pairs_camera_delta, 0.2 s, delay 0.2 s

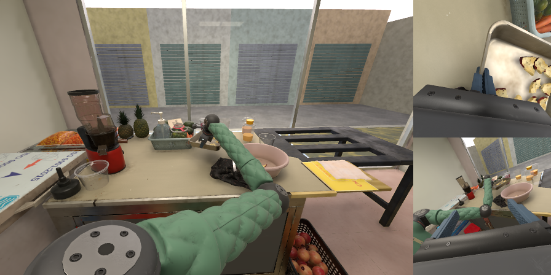R 552 68 284, -67 -21 71, 73 -6 68, 110. L -31 53 1066, -29 69 66, 39 -55 74, 3. Camera 1393, -1 -92 -38

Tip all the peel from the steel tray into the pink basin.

R: position x=+0 y=+0 z=+0 rotation rx=+0.1 ry=+0.0 rz=+0.0 | L: position x=+4 y=-25 z=-59 rotation rx=+0.2 ry=+2.7 rz=+4.8 grip=-3
